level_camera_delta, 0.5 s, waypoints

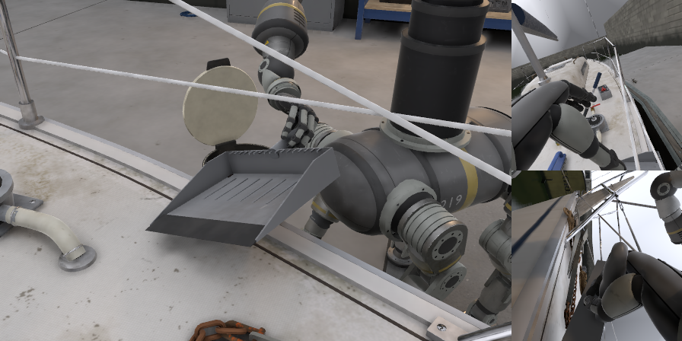R 63 419 748, -30 59 -75, 69 -41 -60, 3, tips 14 31 103, 17 41 103, 4 53 104, -10 54 101, -23 46 92. L 75 45 561, -18 84 51, 91 35 -24, 81, tips 13 10 103, 18 -89 104, 3 -89 105, -11 -90 102, -24 -88 86. Camera 527, 0 52 85, 100 0 0

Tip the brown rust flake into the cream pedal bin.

R489491508504505510497t498521490i500494497m500490495r500495498l500500500 L500500501
